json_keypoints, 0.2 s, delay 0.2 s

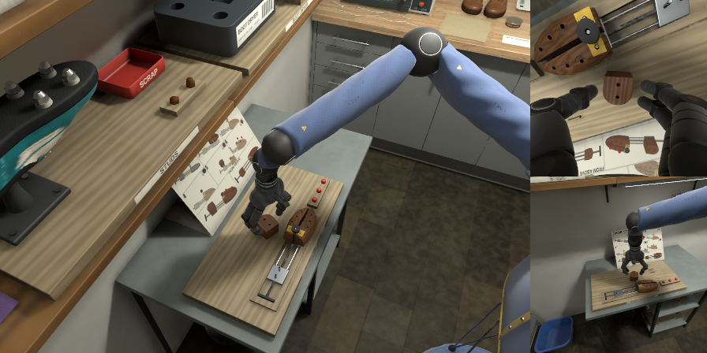R 871 -30 95, 1 0 -100, 45 89 0, 68, tips 0 -46 174, 15 45 175, -15 44 175. Base. Camera 536 659 1150, 29 -60 -74, -91 -41 -3
{"arm": {"points": [870.0, -30.2, 215.2, 851.5, -69.9, 95.0, 891.2, 9.1, 95.3], "thumb": [0.0, -46.3, 173.7], "index": [15.2, 44.7, 175.2], "middle": [-15.2, 44.5, 174.8]}, "base": [0.0, 0.0, 0.000]}

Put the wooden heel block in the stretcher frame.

{"arm": {"points": [870.1, -29.5, 204.1, 851.6, -69.3, 83.9, 891.4, 9.8, 84.3], "thumb": [0.0, -45.8, 173.6], "index": [15.2, 44.6, 175.3], "middle": [-15.2, 44.4, 175.4]}, "base": [-0.1, 0.1, 0.000]}
